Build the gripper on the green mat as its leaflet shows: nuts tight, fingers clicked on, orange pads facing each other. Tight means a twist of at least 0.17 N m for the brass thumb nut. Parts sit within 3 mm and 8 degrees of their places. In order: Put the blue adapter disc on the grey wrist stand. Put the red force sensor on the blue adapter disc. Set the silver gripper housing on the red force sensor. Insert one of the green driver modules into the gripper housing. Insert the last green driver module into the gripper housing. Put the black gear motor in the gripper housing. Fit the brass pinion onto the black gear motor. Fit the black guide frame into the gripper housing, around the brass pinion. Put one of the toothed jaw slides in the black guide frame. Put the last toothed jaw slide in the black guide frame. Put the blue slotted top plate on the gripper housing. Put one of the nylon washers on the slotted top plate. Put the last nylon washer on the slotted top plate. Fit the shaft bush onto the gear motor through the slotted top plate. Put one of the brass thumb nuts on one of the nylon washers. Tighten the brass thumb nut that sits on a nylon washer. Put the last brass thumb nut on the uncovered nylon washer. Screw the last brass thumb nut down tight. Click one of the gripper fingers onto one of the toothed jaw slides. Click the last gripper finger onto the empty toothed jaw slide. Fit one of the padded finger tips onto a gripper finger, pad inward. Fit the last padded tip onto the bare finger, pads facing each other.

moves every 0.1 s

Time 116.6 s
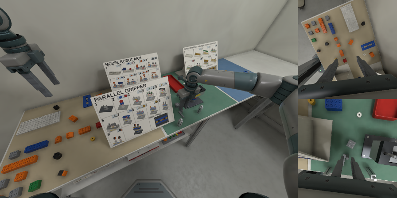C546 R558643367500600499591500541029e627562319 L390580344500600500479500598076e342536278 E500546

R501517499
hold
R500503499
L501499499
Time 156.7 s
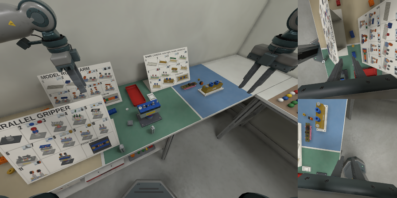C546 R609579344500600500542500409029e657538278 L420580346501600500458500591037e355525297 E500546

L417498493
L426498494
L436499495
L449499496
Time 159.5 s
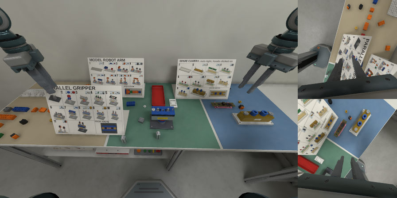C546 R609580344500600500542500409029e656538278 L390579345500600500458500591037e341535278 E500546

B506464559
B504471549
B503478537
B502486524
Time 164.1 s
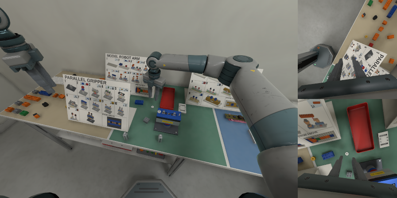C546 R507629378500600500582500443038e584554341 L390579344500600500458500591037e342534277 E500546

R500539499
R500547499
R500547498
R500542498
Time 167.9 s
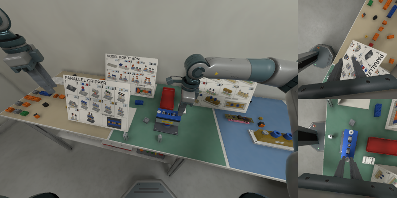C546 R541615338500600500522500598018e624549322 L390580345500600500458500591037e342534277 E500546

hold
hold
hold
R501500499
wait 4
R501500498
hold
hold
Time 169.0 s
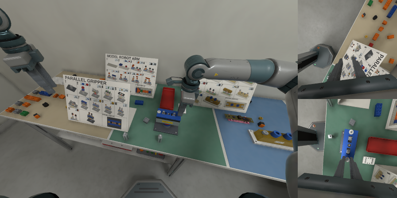C546 R541616337500600500522500597018e625549321 L390580344500600500458500591037e342535277 E500546

hold
hold
R501500500
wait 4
R500500499
R499501499
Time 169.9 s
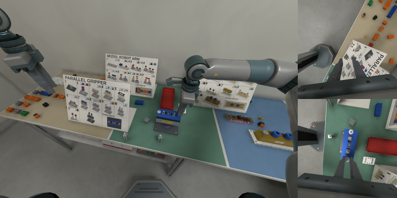C546 R541616338500600500522500597018e625550321 L390580344500600500458500591037e342535277 E500546

hold
R500502499
R501502499
R501503499
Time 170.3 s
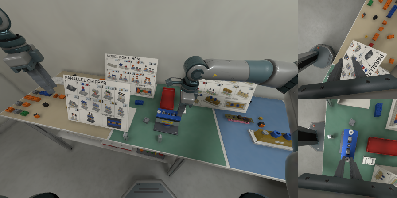C546 R541617338500600500522500597018e624550322 L390580344500600500458500591037e342535277 E500546

R501503499
R501503498
hold
hold
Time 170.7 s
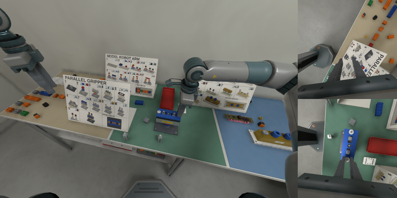C546 R541618338500600500522500597018e624551322 L390580344500600500458500591037e342535277 E500546

R500500499
hold
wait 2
R501507499
R501513499
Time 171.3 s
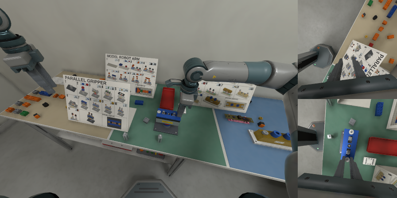C546 R541618338500600500522500597018e624551322 L390580344500600500458500591037e342534277 E500546

R501513499
R501508499
hold
hold
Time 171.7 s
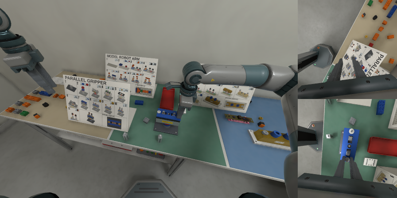C546 R541622338500600500522500597018e624553322 L390580344500600500458500591037e342534277 E500546

R500501499500500500519
hold
hold
hold
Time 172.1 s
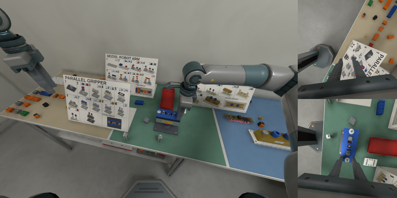C546 R541622338500600500522500597037e624553322 L390580345500600500458500591037e342535278 E500546

hold
hold
R503485499e502489498 Le501499502
R509471499500501500500e508480494
R531465502500509500500
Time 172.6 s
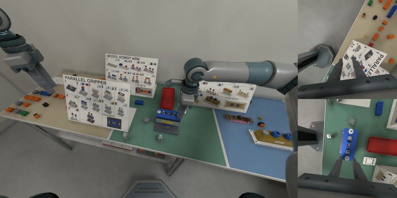C546 R542617338500600500523500597037e625551321 L390580344500600500458500591037e342534277 E500546

R554470504500518500500
R575485506500525500500
R587498507500529500500
R591507508500530500500e555508435
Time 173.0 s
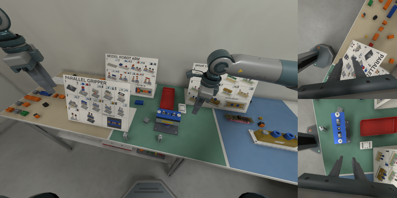C546 R561612340500600500544500590037e640548307 L390580344500600500458500591037e342534277 E500546

R592511508500530500500e548507435
R592511508500530499500e541505437
R592512507500530499500
R592512508500530499500
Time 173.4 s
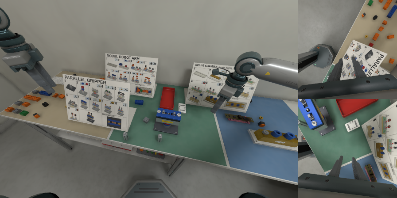C546 R594615343499600500574501567037e654549287 L390579345500600500458500591037e342534278 E500546

R592512508501530499500
R592512508501530499500
R592512508501530499500e514503463
R592511508500530499500
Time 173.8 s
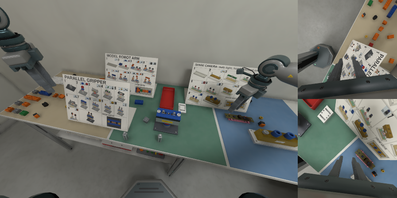C546 R623619346499600500592501539037e661552271 L390579345500600500458500591037e342534278 E500546

R592512508500530499500
R592512508500530499500
R592512509501530498500
R591512509501530498500
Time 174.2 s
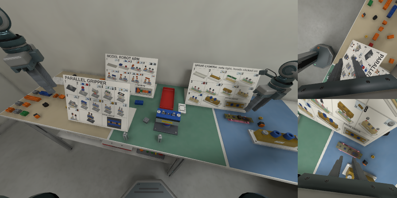C546 R648624349499600499599501511037e663553265 L390580345500600500458500591037e342534278 E500546

R589511509501529498500
R582510508500527499500
R573509508501524499500e494501520 Le501500502
R559507506501520499500
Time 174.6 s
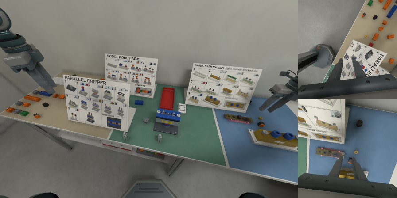C546 R678628351498600499597501478037e662555267 L390579345500600500458500591037e341534278 E500546

R546505505501516498500
R529502504
R515500502500505498500
R504499502
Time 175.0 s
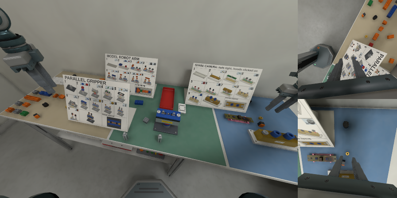C546 R688629352499600500594500467037e660555272 L390579345500600500458500591037e341534278 E500546

hold
hold
hold
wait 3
R498499500
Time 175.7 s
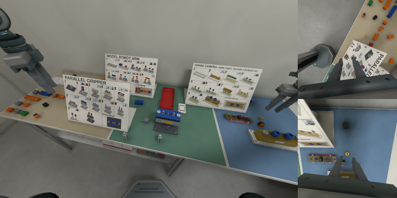C546 R688629353500600500594500466037e660555272 L390579345500600500458500591037e342534278 E500546

hold
hold
R498498499
hold
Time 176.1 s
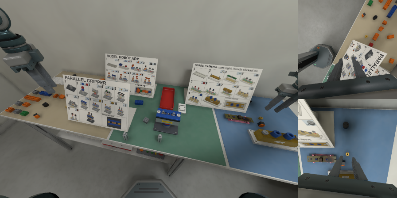C546 R688629353500600500594500467037e660555272 L390579345500600500458500591037e342534278 E500546

R499498499
hold
R500504499
R499515499
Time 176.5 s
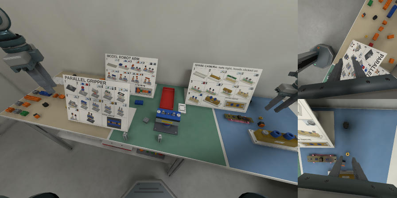C546 R688630353500600500594500467037e660555272 L390579345500600500458500591037e342534278 E500546

R500528498
R500539498
R500544497
R500542498
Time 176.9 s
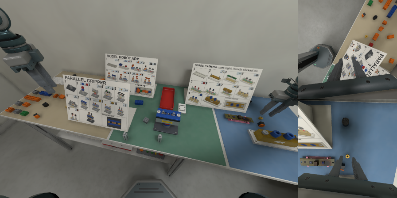C546 R688642352500600499594500466037e660558273 L390579345500600500458500591037e342534278 E500546

R499535498
R499525499
R499516499
R500508499
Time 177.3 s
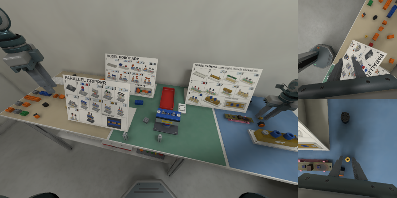C546 R688650352500600500594500467037e659562275 L390579345500600500458500591037e341534278 E500546

hold
R500501499
R499500499
R499499499500500500463
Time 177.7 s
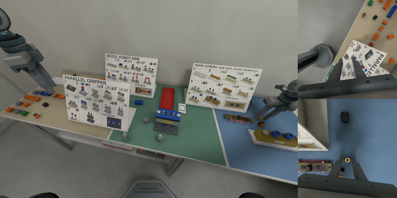C546 R688651352500600500594500466033e659562275 L390579345500600500458500591037e342534278 E500546

hold
hold
hold
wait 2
R499483499
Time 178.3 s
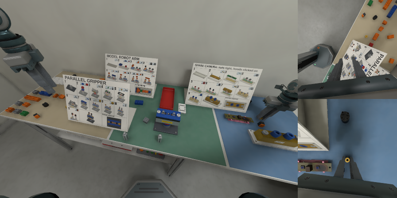C546 R688651352500600500594500466018e659562275 L390579345500600500458500591037e342534278 E500546

R499465499
R497441499
R490427498500499500500
R470430496500492500500
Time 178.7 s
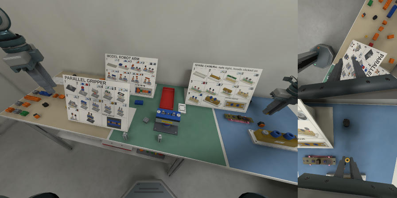C546 R686634353500600500594500467018e660557272 L390579345500600500458500591037e341534278 E500546

R448442495500484500500e507482482
R428461493500478500500e506488484
R416475492499474501500e504492489
R410485491499473501500e501497496
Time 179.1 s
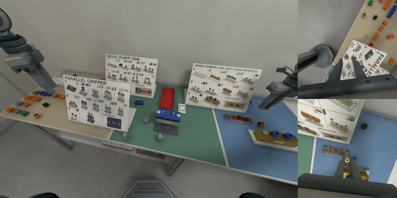C546 R665622351501600501599499490018e662553266 L390580345500600500458500591037e342534278 E500546

R408488492499472501500e498498503
R407490492499472501500e496498510
R407490492499472502500e495498517
R407490491499472502500e492496524
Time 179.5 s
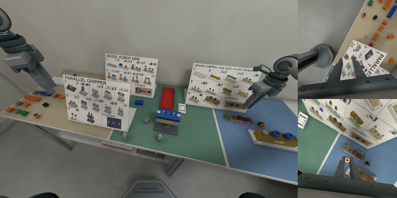C546 R636618349501600501598499520018e662552267 L390580345500600500458500591037e342534278 E500546

R407490491499473501500
R406490491499472501500
R406491491499472501500
R407491492499472501500e478494550 Le501500502
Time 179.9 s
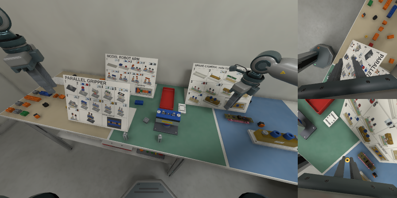C546 R607615347501600501587499548018e658551277 L390580345500600500458500591037e342534278 E500546

R407491492499472501500
R407490492499472501500
R407490491499472501500
R408490491500473501500e455492563
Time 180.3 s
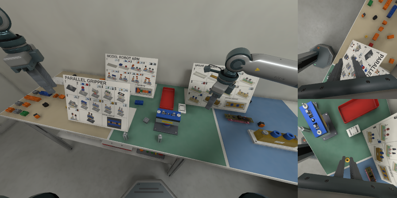C546 R581612345501600500571499570018e649549295 L390580345500600500458500591037e342534278 E500546

R408490491500473501500e448490564
R408490491500473501500e443491563
R409490491499472501500e435490562
R414492492499473501500
